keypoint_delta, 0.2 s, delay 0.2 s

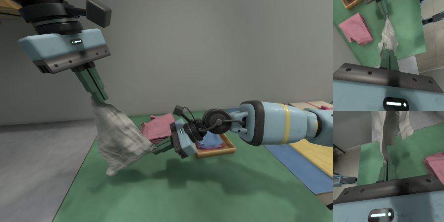R -33 314 233, -84 53 -9, -11 0 99, 2. L -154 117 233, 15 99 5, -45 11 -89, 2. Base. Head -6 34. Camera 501, 0 56 83, 100 0 0

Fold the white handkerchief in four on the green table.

R526453498526536507527536498 L473517493536492498528493491 B500500500
